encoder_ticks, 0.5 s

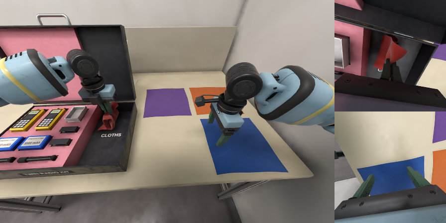R joints 114 43 -75 115 89 -101 -22, 461 -179 74, 0 1 -100, 100 6 0, 90. L joints 125 45 -89 92 92 -93 52, 564 258 76, 1 0 -100, 7 -100 0, 4. Torso joints 339. Base. Head 0 45. Camera 218 0 422, 71 0 -71, 0 -100 0
3345,2537,1194,3362,3062,902,1803,90,3473,2555,1030,3097,3096,995,2638,4,339,0,0,2048,2048,2561

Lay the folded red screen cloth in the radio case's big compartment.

3345,2537,1194,3362,3062,902,1803,90,3452,2516,1015,3094,3081,1025,2673,0,339,0,0,2048,2048,2561
